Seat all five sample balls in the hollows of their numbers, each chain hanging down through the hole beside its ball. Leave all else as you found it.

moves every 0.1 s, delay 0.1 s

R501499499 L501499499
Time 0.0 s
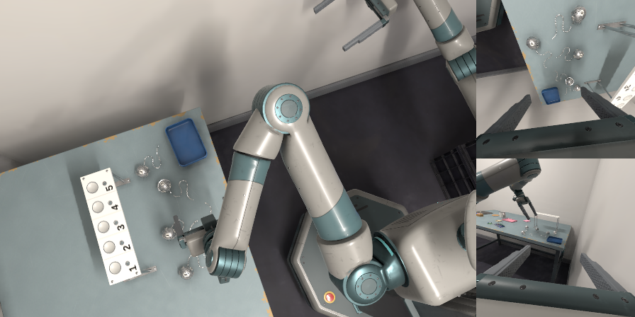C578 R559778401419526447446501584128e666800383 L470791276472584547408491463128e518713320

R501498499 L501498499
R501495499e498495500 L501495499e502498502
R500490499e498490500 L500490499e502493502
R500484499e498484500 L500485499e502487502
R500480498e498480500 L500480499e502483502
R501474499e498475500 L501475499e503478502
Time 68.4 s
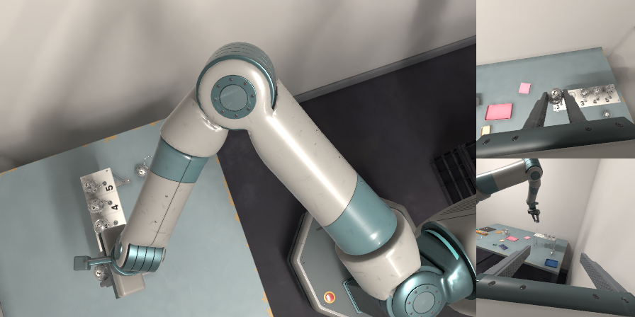C578 R558705401419526447446501584128e666728383 L421746237451585483466500594038e496638302

L502499492
L507499493
L509500499
L508499505
L502499507
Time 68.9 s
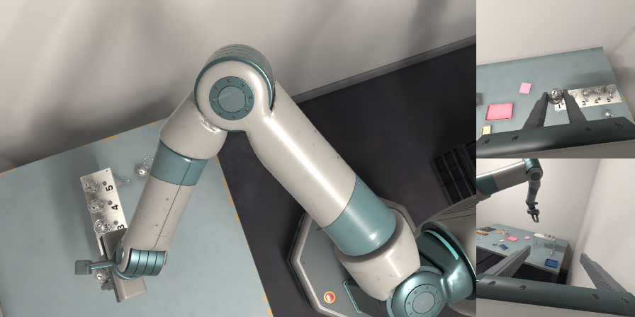C578 R558705401419526447446501584128e666728383 L422746236451585483467500594038e496638302

L497499506
L496501500e498499497
L499504495
L502510494
L502516496
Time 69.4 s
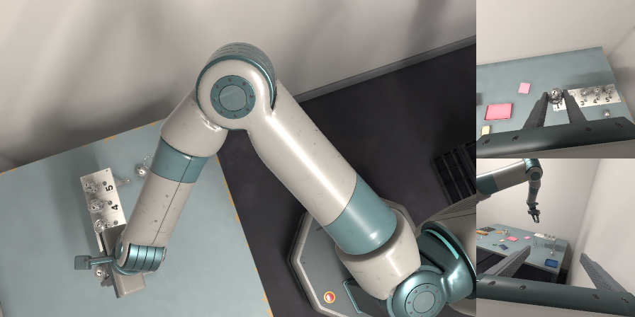C578 R558705401419526447446501584128e666728383 L421747237451585483466500594038e496639302

L502521499
L501521500
L502515500
hold
L502501498
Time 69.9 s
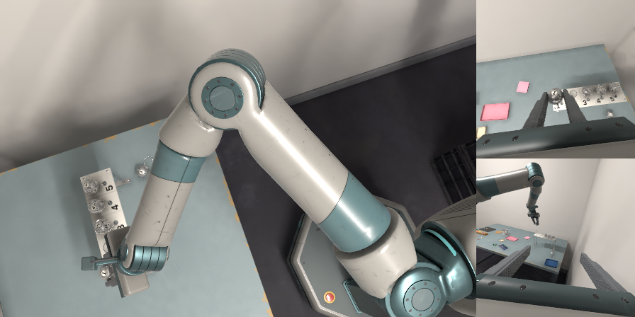C578 R558705401419526447446501584128e666728383 L421755237451585483467500594038e493647304

L502499498
hold
hold
hold
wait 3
L501504499
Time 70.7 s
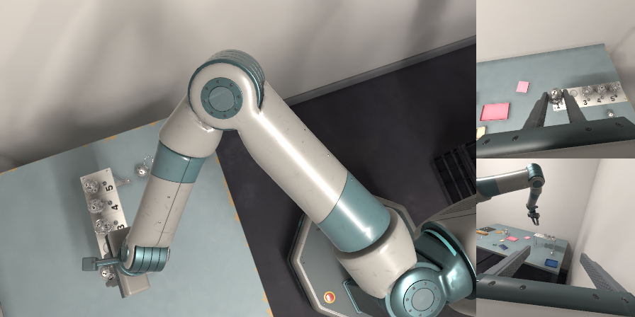C578 R558705401419526447446501584128e666728383 L421755236451585483466500594038e493647304

L501511499
L500524499
L498536499e489536506
L495548500e486547505
L492555500e485553503
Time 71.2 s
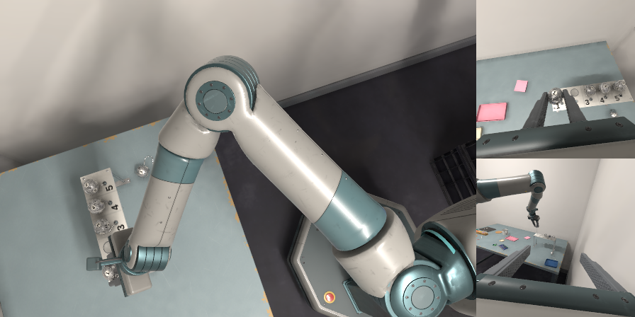C578 R559705401419526447446501584128e666728383 L420766236451586482466500594038e489658306

L489555501
L487549503
L488537504
L491526503
L496516501
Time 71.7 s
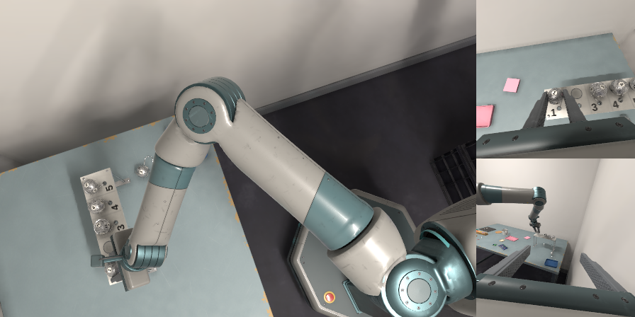C578 R558705401419527447446501584128e666728383 L415785237451586482466500594038e485676305

L499511500
hold
L501502500
hold
hold
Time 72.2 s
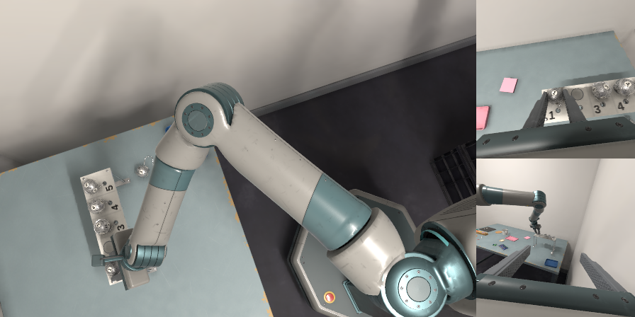C578 R558705401419526447446501584128e666728383 L414788238451585483466500594038e485679305

hold
hold
hold
hold
hold
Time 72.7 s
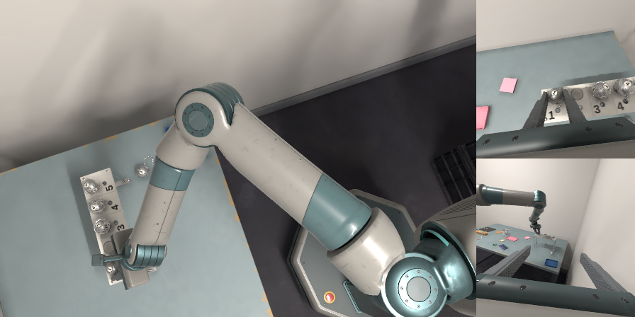C578 R558705401419526447446501584128e666728383 L414788238451585483466500594038e485679305

hold
L501499499500500500510
L501499499500500500507
hold
L504494500
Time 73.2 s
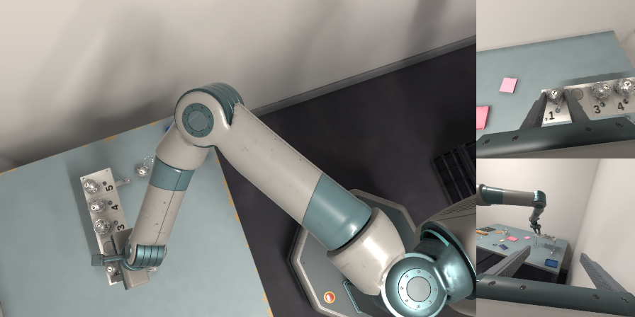C578 R558705401419526447446501584128e666728383 L414789238451586483467500594045e484679305

L506489501
L512477504
L518466508500501500500e514468509
L525469523500507500503e524474519
L531481540499516499504e535490531
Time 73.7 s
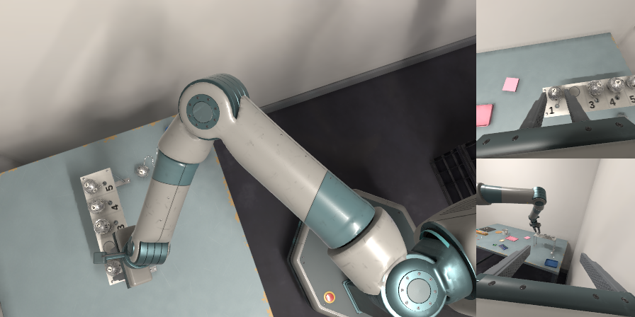C578 R558705401419526447446501584128e666728383 L419780241451586484468500595045e489671309

L533497555499523499500e541510537
L533508563499527499503e544522538
L528518566499528499500e542527534
L524526565499528499500e539533529
L516534562499529500500e532540523
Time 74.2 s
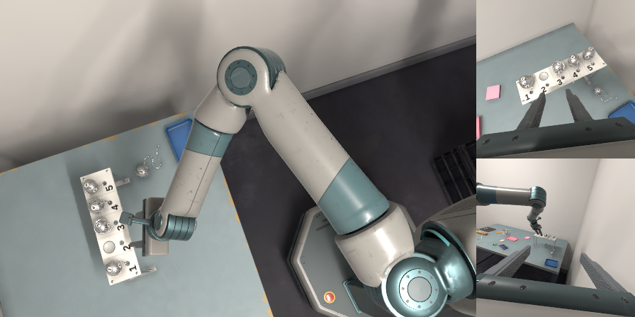C578 R559705401419526447446501584128e666728383 L431783266449586500504502600052e506679324

L510540560500531502503e529550518
L502545557500532504500e522558510
L497549553500533506500e519566504
L492553549500532507500e514569497
L490555546500531507500e509567491
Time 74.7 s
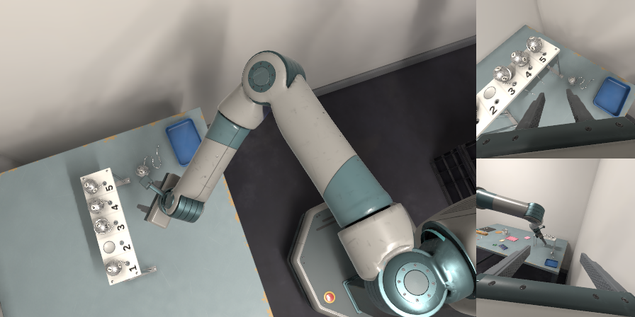C578 R559705401419526447446501584128e666728383 L431802290450584522547505588055e515702328

L488552541500528507500e505560487
L488546536500524506500
L491536527501518505500
L493525518501513503500
L496513509
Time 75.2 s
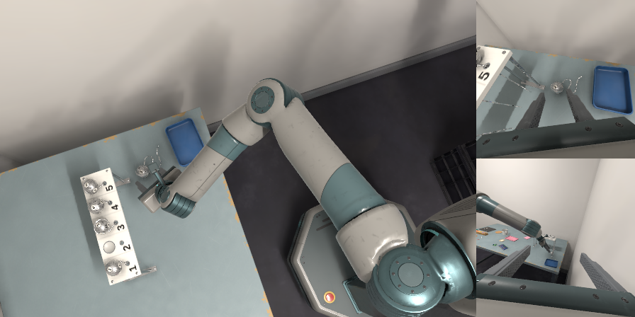C578 R559705401419526447446501584128e666728383 L427821304454580538573510568055e516723323

L498505504
L500500501500501501500
hold
hold
hold
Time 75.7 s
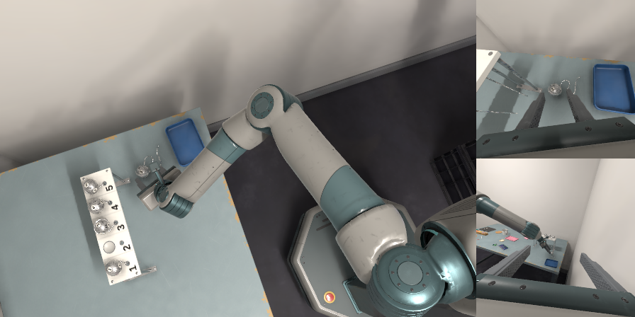C578 R559705401419526447446501584128e666728383 L426822306454580539575510566055e516725322

hold
hold
L499499499
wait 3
L499501501
L497504502
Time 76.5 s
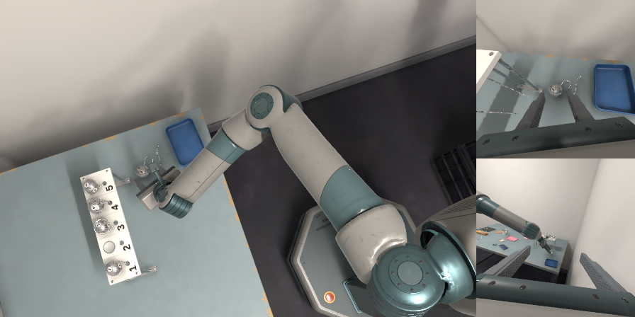C578 R559705401419526447446501584128e666728383 L426822306454580539575510566055e516725321

L494510505
L491515507e494508493
L489519509e492509491
L489518509
L492515507
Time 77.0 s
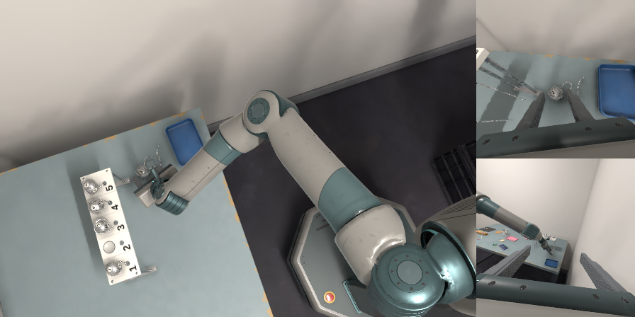C578 R559705401419526447446501584128e666728383 L422829309454580539575510566055e514728319

L495511505
hold
L499501501
hold
hold
L500499499500500500479
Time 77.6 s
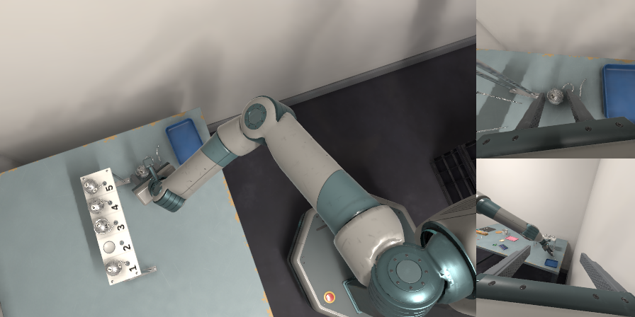C578 R559705401419526447446501584128e666728383 L420832310454580539575510566055e513730317

hold
hold
hold
hold
L501498500500500500495
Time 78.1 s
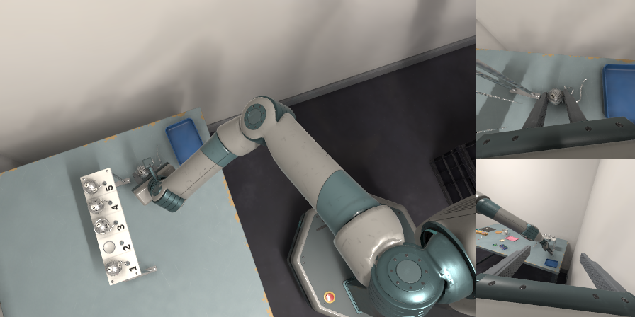C578 R559705401419526447446501584128e666728383 L420832310454580539575510566039e513730317

hold
hold
L501499499
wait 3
L501496500
L502492502
L504485505
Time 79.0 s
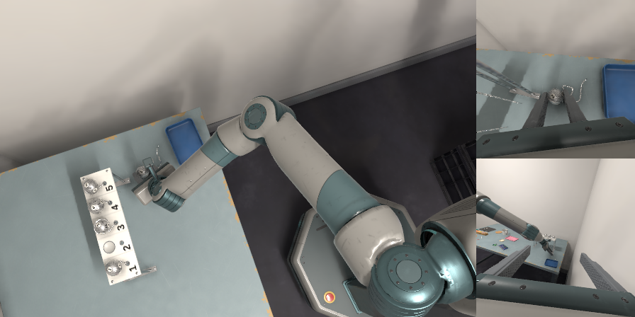C578 R559705401419526447446501584128e666728383 L420831311454580539575510566039e513730318

L507478508e506483512
L509469511e508475516
L511462514e510469519
L513454516e513463521
L515448519501500499500e515459522
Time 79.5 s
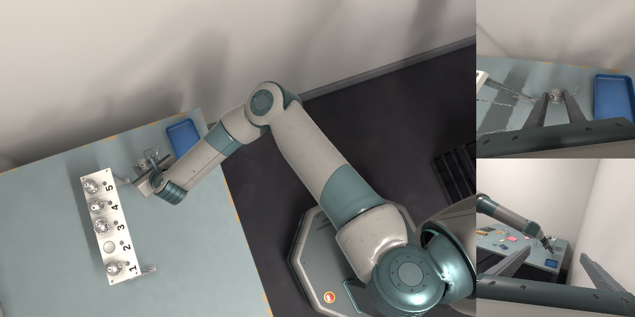C578 R559705401419526447446501584128e666728383 L424819315454580539575510566039e517719324

L515448518e516460520
L513451517e515462517
L511458515e512466513
L509464513
L507471509500501499500
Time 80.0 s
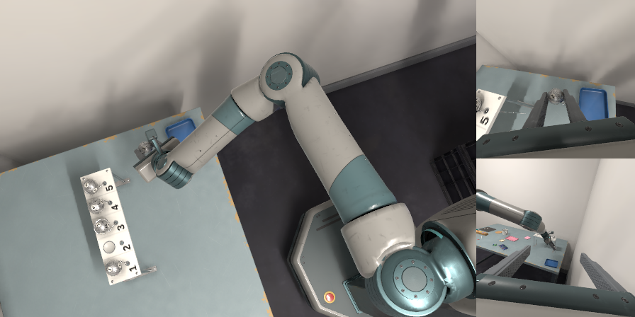C578 R559705401419526447446501584128e666728383 L429800323455580540575509566039e523703332

L505477507
L503482505501501499500
L502484503
L502484500
L502483496e499487501
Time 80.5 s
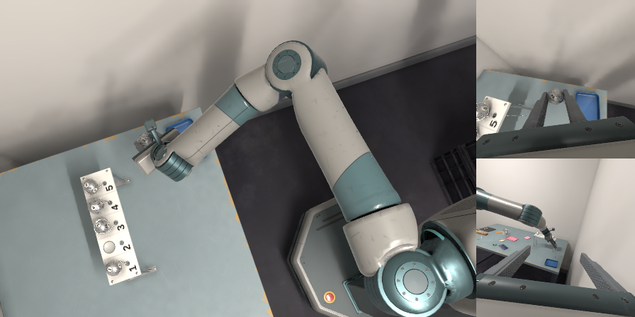C578 R559705401419526447446501584128e666728383 L430792325456580541575508565039e525697333

L501479489501500499500
L500476482
L499471472501501499500
L499467466501501499500e483479494
L499463457501501499500
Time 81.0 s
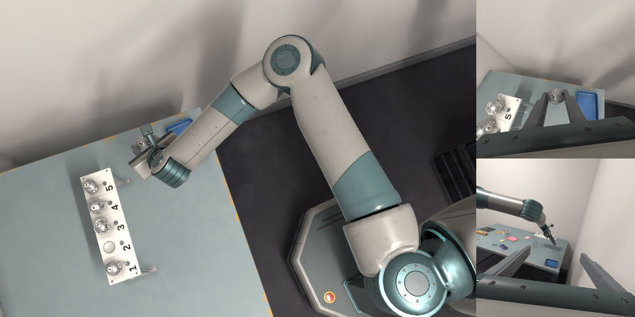C578 R559705401419526447446501584128e666728383 L430782317457580542576507565039e521690332

L499460453501501498500
L499458448501501498500
L499456448e470473483
L499456447502500499500e467472480
L499456447502500498500e466471477
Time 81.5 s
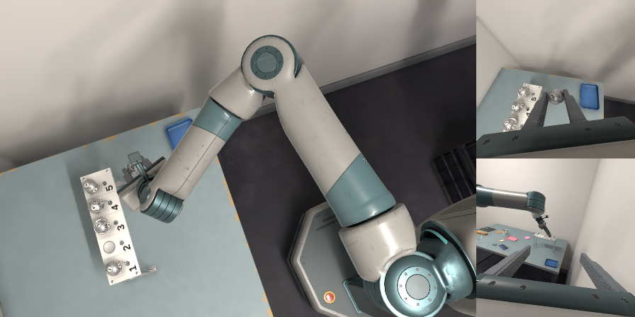C578 R559705401419526447446501584128e666728383 L430765297459580543576505564039e510679326

L498456446e466472475
L497458445501501498500e465475472
L493459445e465477470
L490462445501501499500e464479467
L486467445e463482463
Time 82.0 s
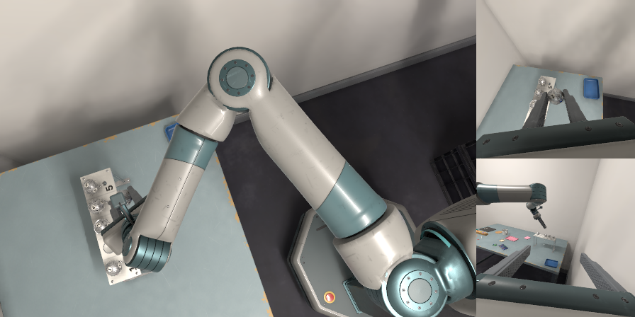C578 R559705401419526447446501584128e666728383 L428747275461580545577502564039e495668314

L482471447501500499500
L479478451501500499500
L478483457
L479490465
L482495472
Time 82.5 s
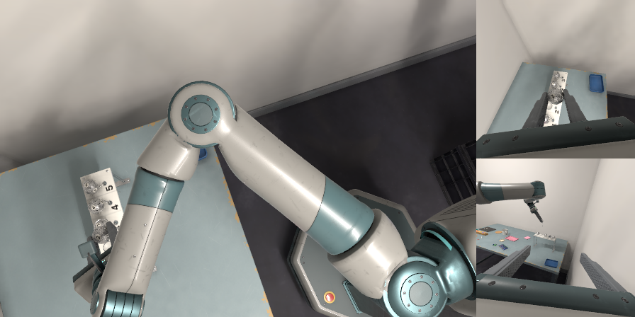C578 R558705401419526447446501584128e666728383 L419739255462580546577500563039e480664297

L487500481
L491502488
L496504494
L499505497
L501505498
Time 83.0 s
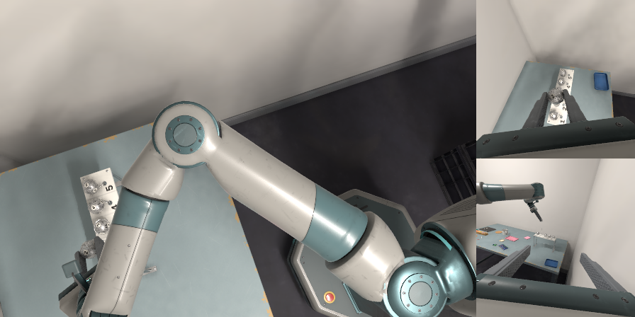C578 R558705401419526447446501584128e666728383 L415740250462580546577500563039e476666292

L502504499
L502502499
L502501499
hold
hold
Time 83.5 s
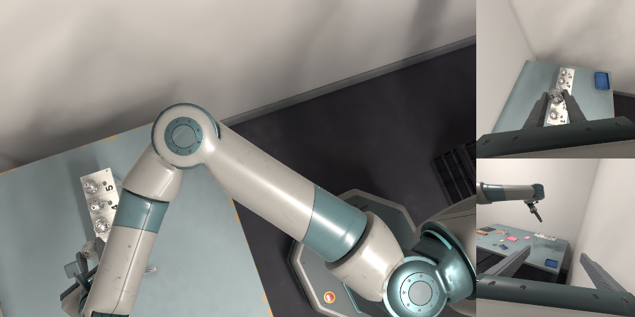C578 R558705401419526447446501584128e666728383 L415742250462580546577500564039e476667292

hold
hold
hold
L502499500
L503499500
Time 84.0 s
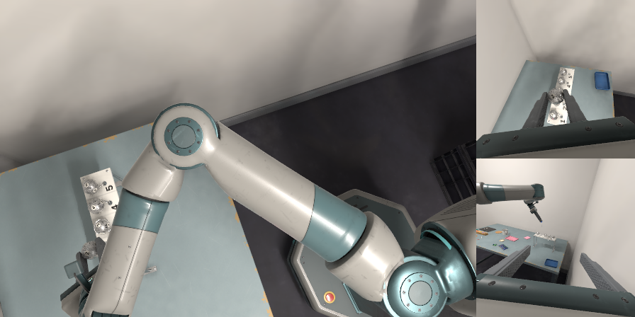C578 R558705401419526447446501584128e666728383 L415742250462580546577500564039e476667292

hold
hold
hold
hold
hold
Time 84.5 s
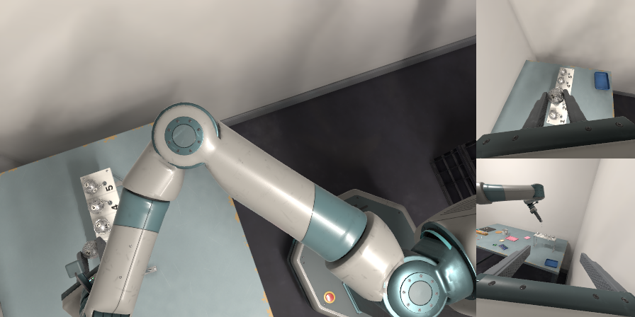C578 R558705401419526447446501584128e666728383 L415742250462580546577500564039e476667292

hold
hold
hold
hold
hold
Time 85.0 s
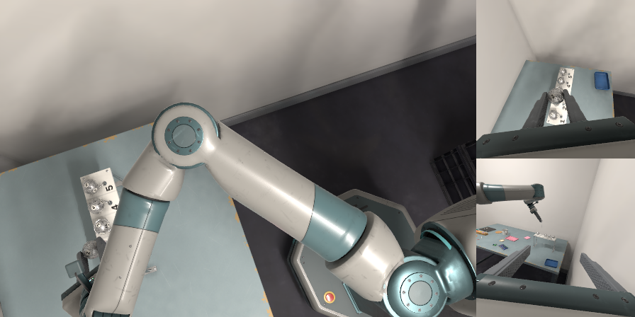C578 R558705401419526447446501584128e666728383 L415742250462580546577500564039e476667292

hold
L504499499
L505500498
L506500498
L505501498
L505501498
L506501498
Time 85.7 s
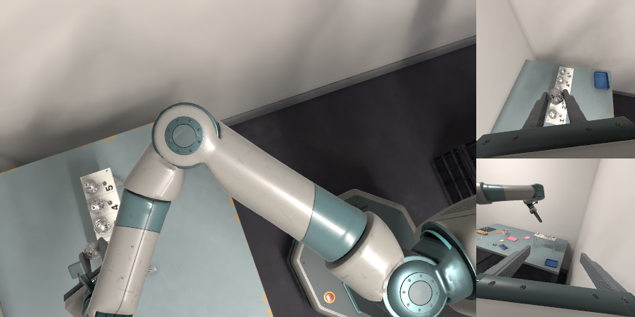C578 R558705401419526447446501584128e666728383 L417742249462580546577500564039e476667292

L505502499
L504502499
L502503499
L502503499
L501504499
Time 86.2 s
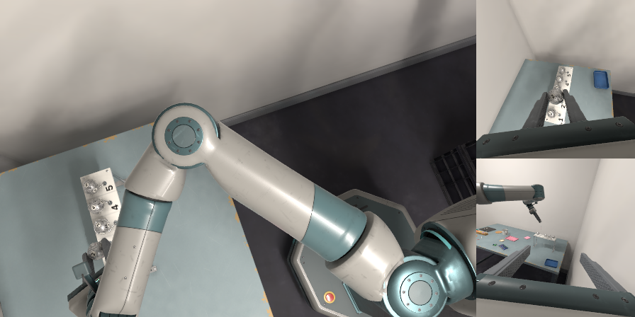C578 R558705401419526447446501584128e666728383 L418744249462580546577500564039e476668292

L501505500e501502502
L500504502e502500503
L499502504
L498500500
L499499495
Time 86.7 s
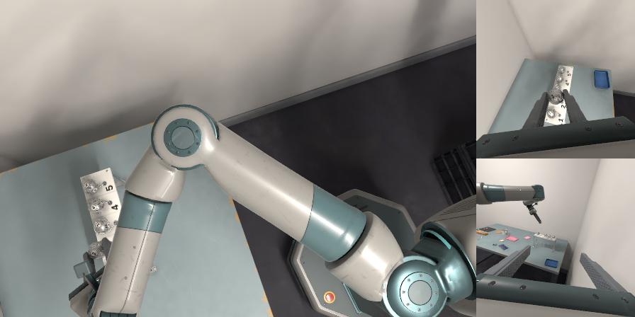C578 R558705401419526447446501584128e666728383 L417746250462580546577500564039e476668292

L503499492
L507499493
L509499499
L508499505
L502499507
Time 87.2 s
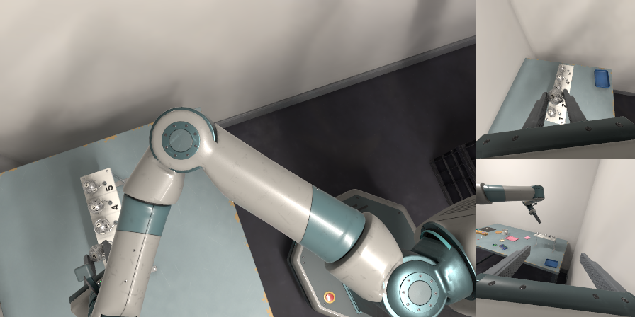C578 R558705401419527447446501584128e666728383 L418746248462580546577500564039e476669292

L497499506
L496500501
L499503496
L502509494
L503516496
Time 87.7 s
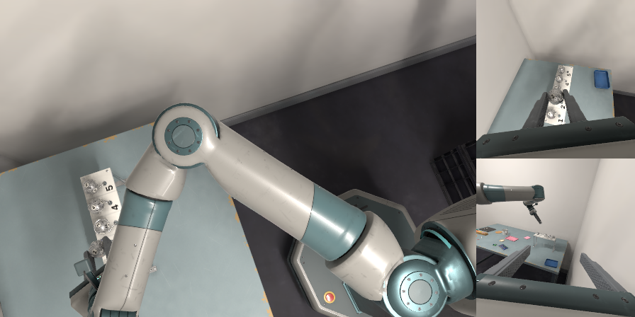C578 R558705401419526447446501584128e666728383 L417747250462580546577500563039e476670292

L503520498
L502521500
L501514500
hold
L501501499
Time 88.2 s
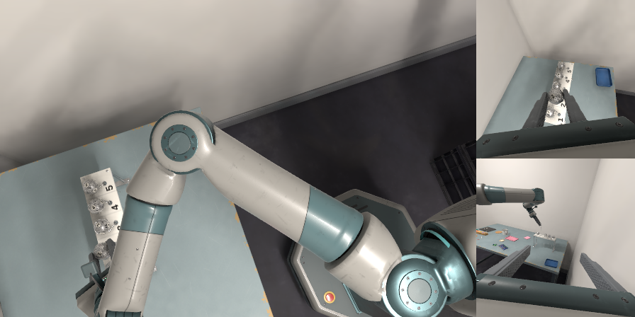C578 R558705401419526447446501584128e666728383 L417755249462580546577500563039e475674292

hold
hold
hold
hold
hold
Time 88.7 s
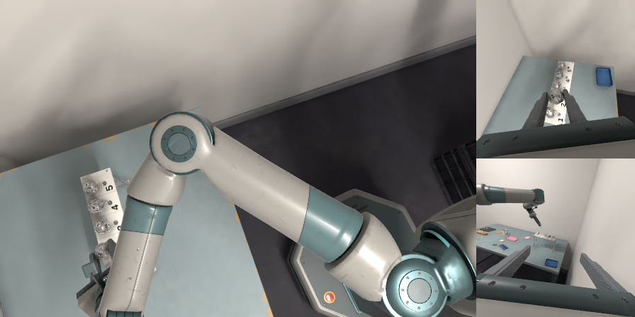C578 R558705401419526447446501584128e666728383 L417755249462580546577500564039e475674292

hold
hold
L502498499
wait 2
L502499499
L502504500
L501511500
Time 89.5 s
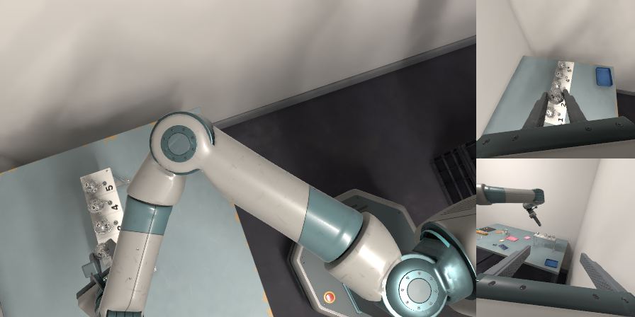C578 R558705401419526447446501584128e666728383 L418755249462580546577500564039e475674292

L501524500e498512499
L500536500
L498547501
L494554503
L488553505
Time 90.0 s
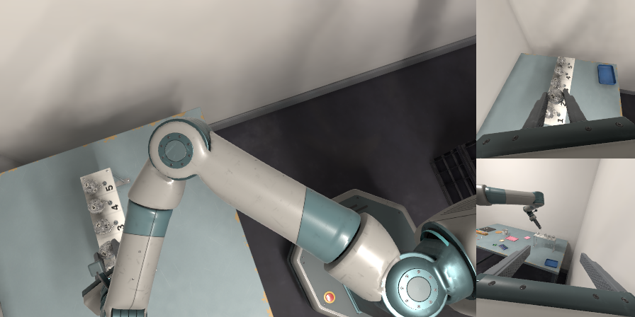C578 R558705401419527447446501584128e666728383 L417769250462580546577500563039e473683290

L483547506e496528493
L484535506
L488525504
L494515502
L498510500
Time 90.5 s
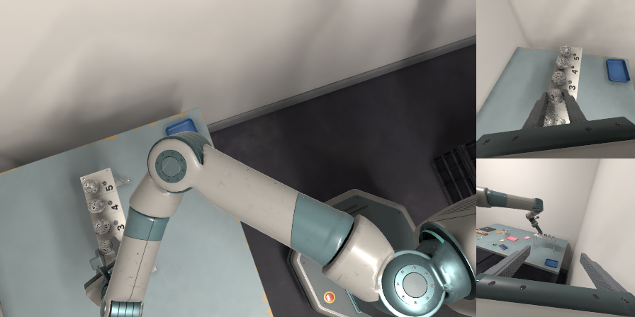C578 R558705401419527447446501584128e666728383 L410786252462580546577500563039e471693287

L500505499
L501502499
hold
hold
hold
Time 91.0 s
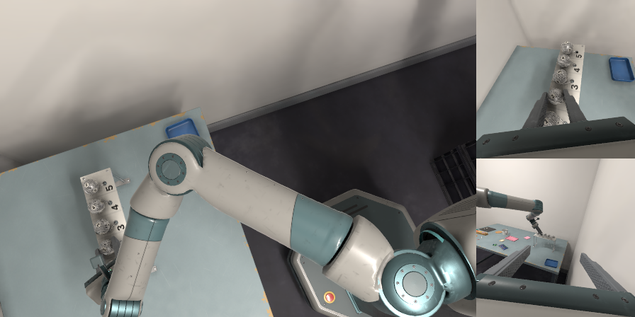C578 R558705401419526447446501584128e666728383 L410788252462580546577500564039e471694286

L502498500500500500510
L502498500500500500506
hold
L501499499
L502496498
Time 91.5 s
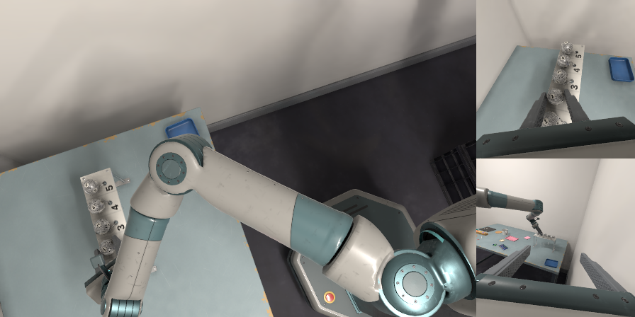C578 R558705401419526447446501584128e666728383 L410788252462580546577500564045e471694287

L504491496
L508481491
L513469485
L518459478500500500520e498478498
L524454471e495476494
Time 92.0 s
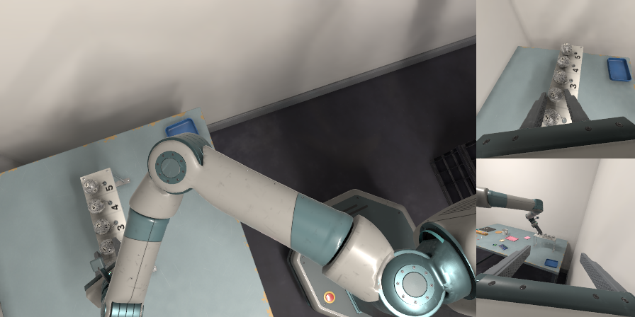C578 R558705401419526447446501584128e666728383 L412782249462580546577500564045e471690287

Re498497500 L527454467501500500527e494477490
Re498499500 L528458465e493481488
L524466470501500500506
L519475478
L513484487500501500500
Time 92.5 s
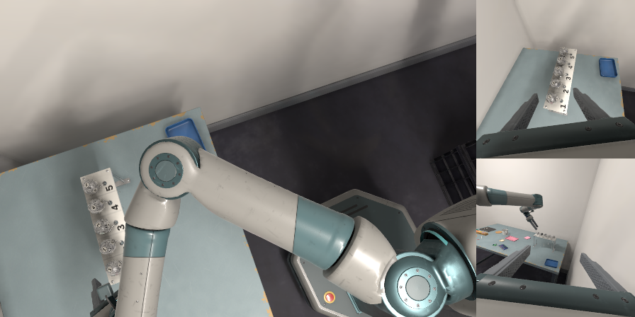C578 R559705401419526447446501584128e666728383 L423765236462580546577500564090e468682281

hold
hold
hold
hold
hold
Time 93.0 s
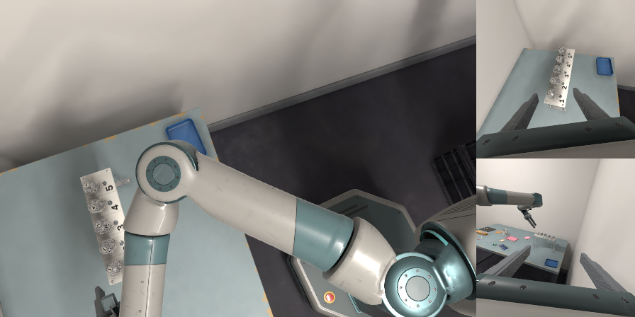C578 R558705401419526447446501584128e666728383 L425762234462580546577500563090e468681281

hold
hold
hold
hold
hold
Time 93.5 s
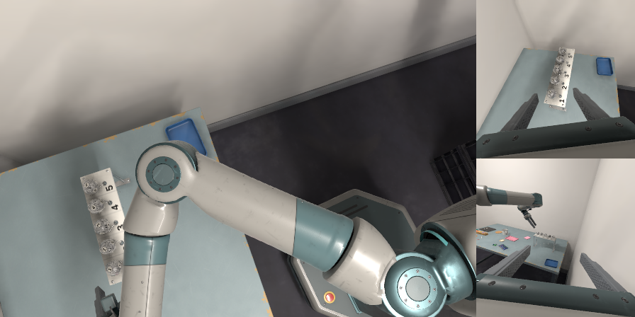C578 R558705401419526447446501584128e666728383 L425762234462580546577500563090e468681281

done
